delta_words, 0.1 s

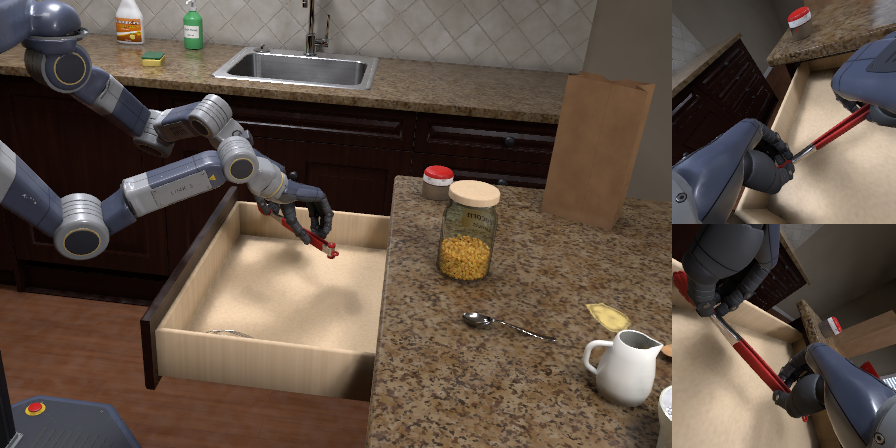R -15 618 1221, 32 94 -9, 70 -17 69, 9, tips 15 34 124, 20 58 125, 4 58 126, -13 56 120, -27 55 109. L -107 617 1337, 9 98 -18, -84 -2 -54, 3, tips 17 -38 122, 22 -57 125, 5 -56 125, -12 -64 121, -28 -89 109. Camera 723, 3 44 90, 100 -6 0

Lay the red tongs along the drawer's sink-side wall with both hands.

R right 17 down 7 away 12 tipnear 1 ccw 8 tipright 1 close 9t502518494i500490497m500492496r500500500l500500500 L down 7 near 4 ccw 8 close 3t500487495i499510496m500503499r500501500l501499500
